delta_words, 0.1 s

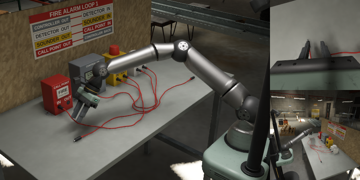R -243 767 1194, -47 80 -38, -63 0 78, 32. Camera 857, 0 47 88, 100 0 0

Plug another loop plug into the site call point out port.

R right 8 down 12 near 13 tipaway 1 ccw 8 tipright 1
